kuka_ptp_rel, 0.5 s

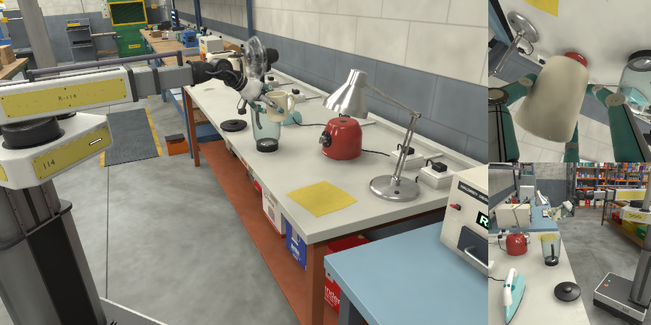R joints -52 52 91 -5 -40 -83, 539 597 1188, 52 56 -64, -73 68 1, 69, tips 0 -61 145, 25 22 151, -25 22 151. Torso joints 867. Camera 1034 -578 1590, -43 79 -44, 89 44 -7

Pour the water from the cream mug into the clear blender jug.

PTP_REL {A1 -7.61, A2 16.0, A3 15.2, A4 -8.68, A5 -1.39, A6 11.46}
GRIP(54.1)
